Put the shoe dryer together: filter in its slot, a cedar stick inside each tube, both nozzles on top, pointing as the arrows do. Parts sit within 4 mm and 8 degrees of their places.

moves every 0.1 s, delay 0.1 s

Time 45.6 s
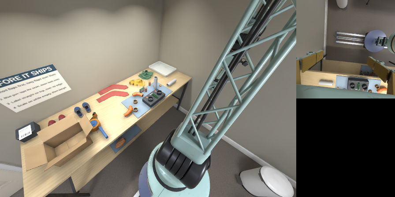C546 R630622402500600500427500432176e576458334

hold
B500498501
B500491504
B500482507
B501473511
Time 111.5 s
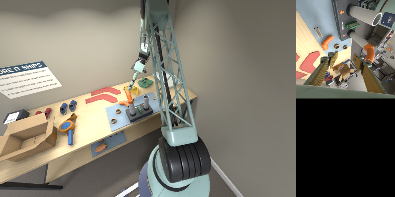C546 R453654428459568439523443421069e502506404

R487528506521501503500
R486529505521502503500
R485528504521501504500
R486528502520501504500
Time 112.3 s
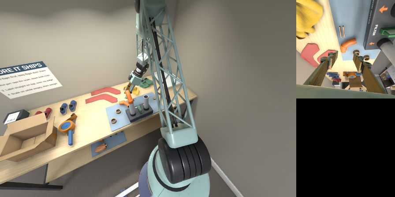C546 R441678431448583482526495404069e497501398

R490518499
R494510499502501500500
R497505499
hold
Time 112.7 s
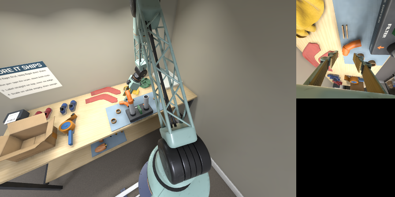C546 R437686431447584490526504403069e492504400

hold
hold
R497504499
R494509499
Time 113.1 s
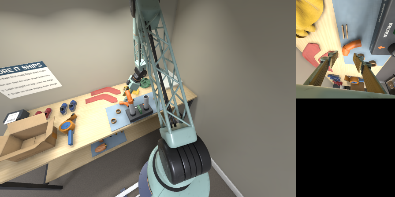C546 R436686431447584490525504403069e492504400

R489518498501500500500
R485524497501500501500
R483526496
R485525497
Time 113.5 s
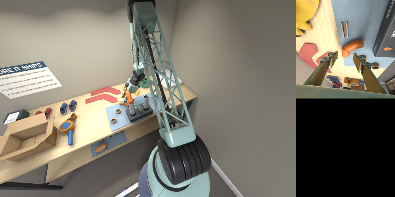C546 R431695429447584490526505403069e488510403

R489517498
R493511499
R497504500
hold
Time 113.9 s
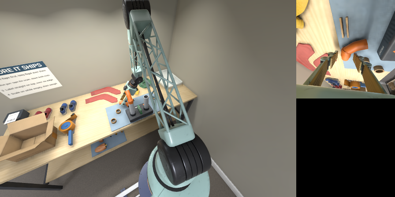C546 R427701429446584490526505403069e483517406

hold
R500500500500500500460
R500500500500500500460
R500500500500500500460
R500500500500500500460
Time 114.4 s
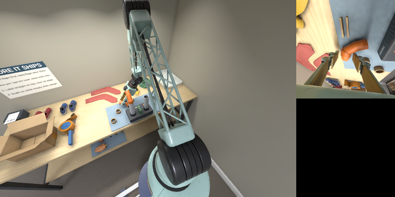C546 R427701429446584490526505403058e483517406

R500500500500500500460
R500500500500500500490
R500500500500500500490
R500500500500500500490
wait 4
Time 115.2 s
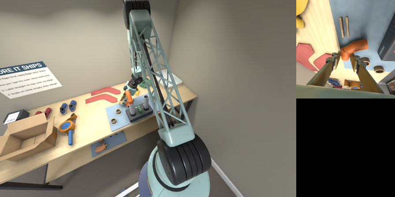C546 R427701429446584490526505403043e483517406

R500494500
R500485500
R502472501498503500500
R504462502495506500500
R507461503491510500500
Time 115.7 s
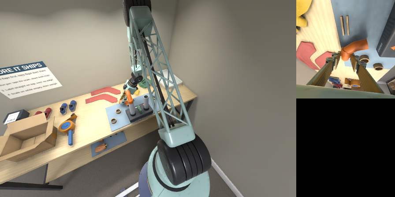C546 R427695429446584491524505403043e484512403

R509466504488513501500
R509474505486515502500
R510479504486515502500
R510482505487514501500
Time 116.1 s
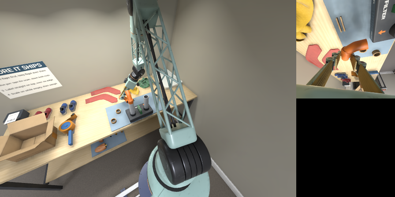C546 R430681430444582489505490401043e490502398

R511482504487514500500
R511483504487514500500
R512485504487514500500
R513485505486514501500
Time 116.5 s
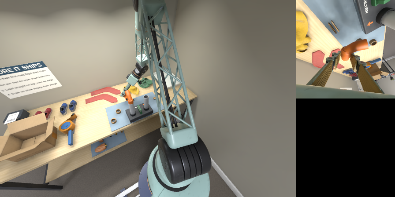C546 R435673432441579486484472405043e497499397

R513485505486514500500
R514485504486514500500
R514486503486513500500
R515488503486513499500
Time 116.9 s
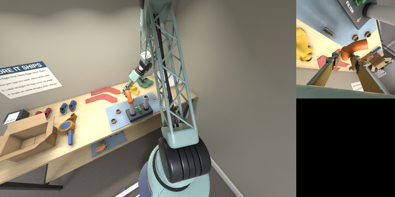C546 R440667434438576483465454418043e503497396

R516488503486513499500
R516488503486513499500
R517488502485513499500
R517489501485512499500
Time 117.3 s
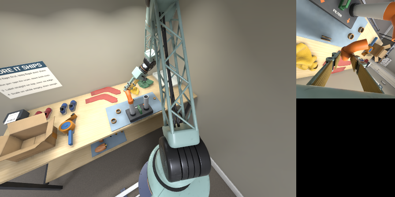C546 R447662435435574481450440438043e510495396

R517489501485512498500
R517489501485512498500
R517490500485512498500
R518491499485512498500
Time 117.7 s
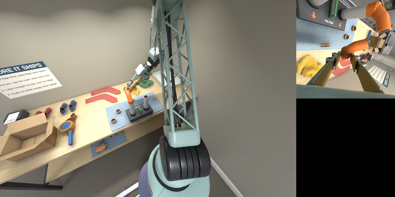C546 R454657436433571477439430463043e516494396

R518490498485512498500
R518491497485512498500
R518491496484512497500
R518492495484511497500
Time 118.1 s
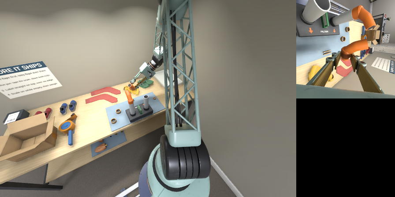C546 R462653435431568475432427490043e523494396

R518492495484511497500
R517493494484511497500
R517493493484510497500
R517494492484510497500
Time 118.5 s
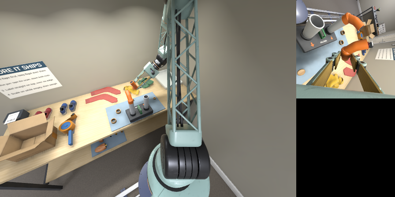C546 R469649433429565472430432519043e529493396

R517494491484510496500
R517494490484510496500
R516494490484510496500
R516495490483510496500
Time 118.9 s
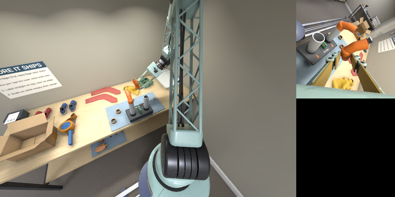C546 R477647429428562469431443545043e534493395

R515495488483509495500
R514496487484509495500
R514496487484509495500
R515496486483509495500
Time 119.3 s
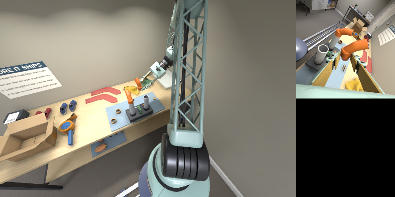C546 R483645424427559466437460566043e539492394

R515496484483509495500
R516497481484509495500
R517497478484509495500
R518499474486507495500
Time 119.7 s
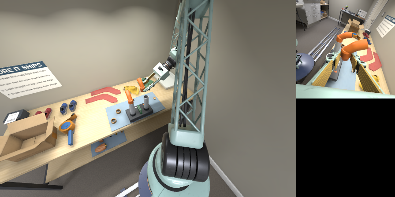C546 R490643417426556463446482582043e544492393

R518502473489504496500
R513505479493502498500
R507507488
R503505494498499499500
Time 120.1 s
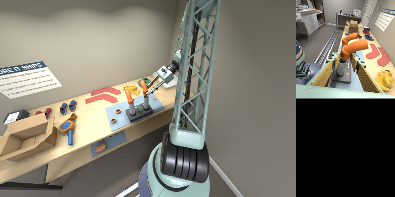C546 R496644407425554462453498588043e550491392

hold
R500500500500499499500
hold
hold
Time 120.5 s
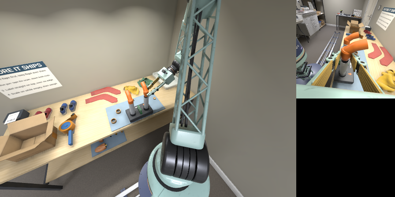C546 R497645406426554460453500588043e551492392

R500503500
R500505500
R499506501
R500506500
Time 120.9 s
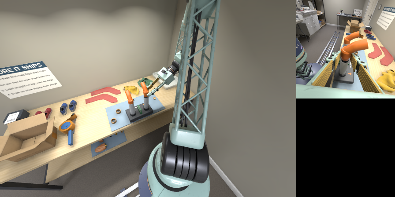C546 R497646406426554460452500588043e551492393

R500506500501500500500
R500506500
R500505500
R500506500
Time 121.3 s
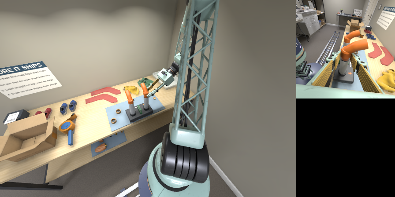C546 R497649406426554460452500588043e551494395

R500506500
R500506500
R500506500
R500506500
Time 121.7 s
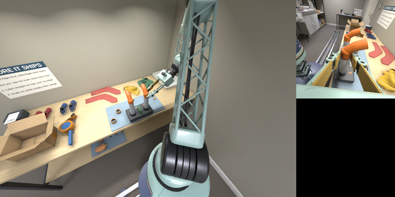C546 R497651406426554460452500588043e551496396

R500506500
R500505500
R500504500
hold
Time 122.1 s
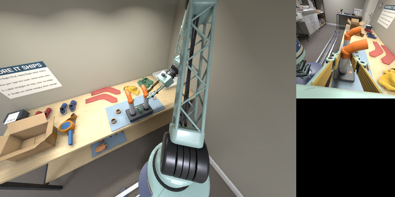C546 R497654406426554460452500588043e551498398

hold
hold
R500501500500500500521
hold
hold
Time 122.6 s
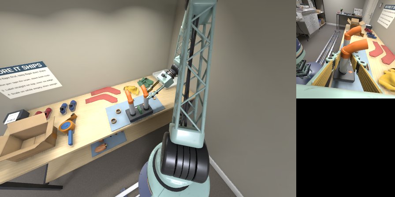C546 R497654406426554460452500588043e552498398

hold
hold
hold
R502498502
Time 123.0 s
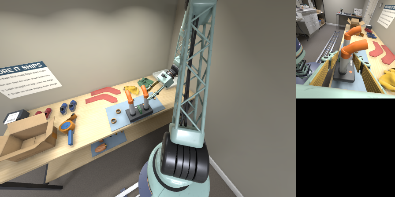C546 R497654406426554460452500588065e552498398

R505495503
R512491507500500500540
R520486511500500500540
R530483515500500500540
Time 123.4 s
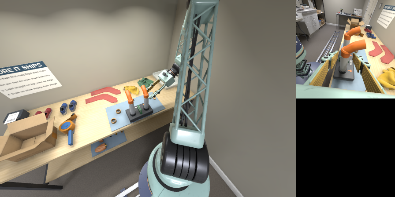C546 R501651408426554460452500588065e553497397

R537484518500500500540
R538489518500500501538
R534494516
R525497511
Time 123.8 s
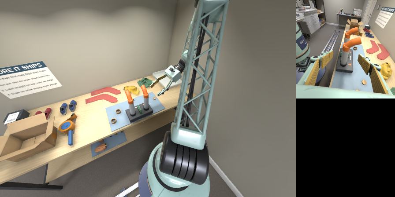C546 R515645415426554461453499588118e561496394

R516498507
R509500504
hold
R501500500
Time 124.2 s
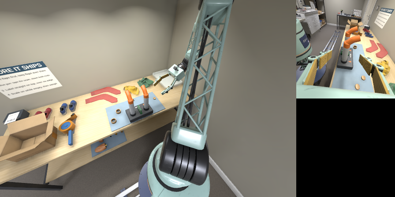C546 R522645418425553460453499588120e566498394

hold
hold
hold
hold
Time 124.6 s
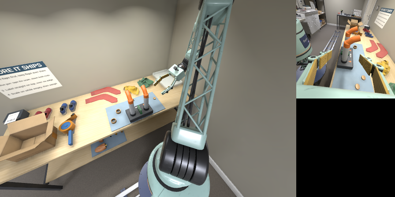C546 R522645418425554460453499588120e566498394

hold
hold
hold
hold
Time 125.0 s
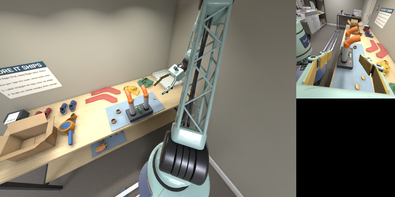C546 R522645418425554460452499588120e566498394

hold
hold
hold
hold
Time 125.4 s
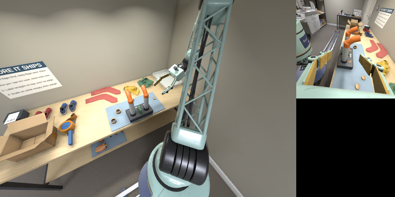C546 R522645418425554460452499588120e566498394

done
